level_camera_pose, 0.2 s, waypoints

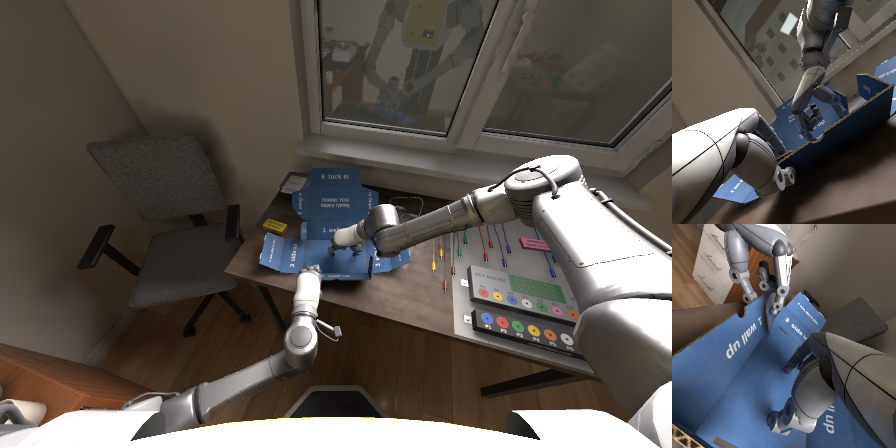R 27 688 460, -1 99 16, -100 -1 3, 41, tips 12 11 133, 15 88 135, 7 47 73, -11 45 65. L -63 662 361, 0 74 67, 0 67 -74, 4, tips 16 -36 132, 17 -66 134, 7 -47 73, -11 -44 65. Base. Head 0 49. Camera 706, 0 75 66, 100 0 0
R507672365499599516400499503041t500500500i500500500m500500500r500500500 L484666340500574567500567426004t500500500i500500500m500500500r500500500 B500500500 E500500

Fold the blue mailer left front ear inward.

R507675365499599515400499503038t500503500i501498500m500500502r500499502 L485666340500574567500567426000t499495499i501506499m500500497r500499497
